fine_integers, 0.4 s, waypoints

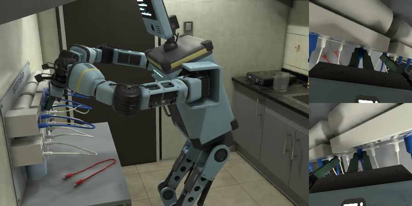R 654 -10 1100, 48 28 -83, -1 -94 -33, 14. L 655 93 1103, 44 -29 -85, 1 -94 33, 14. Base. Camera 526 1448 1532, -23 -92 -31, -97 25 -1
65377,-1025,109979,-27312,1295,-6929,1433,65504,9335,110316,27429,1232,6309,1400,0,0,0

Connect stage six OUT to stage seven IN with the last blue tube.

65874,-1265,110496,-27186,1366,-7196,0,66085,9367,110825,27293,1268,6600,0,47,3,-1
